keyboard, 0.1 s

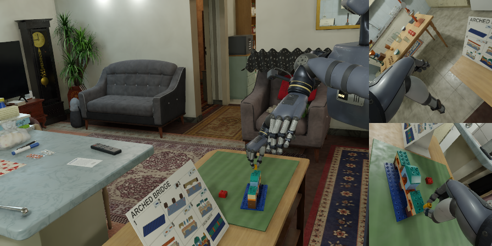R 286 677 1506, -6 100 -3, -88 -7 -47, 3, tips 15 34 124, 16 59 125, 6 45 62, -10 42 56, -22 42 51. L 248 347 916, 0 100 0, 70 0 71, 96, tips 15 12 123, 21 -106 124, 4 -106 125, -13 -107 122, -28 -104 102. Base. Camera 792, -2 29 96, 100 6 0

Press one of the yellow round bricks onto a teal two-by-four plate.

R> f1 x3
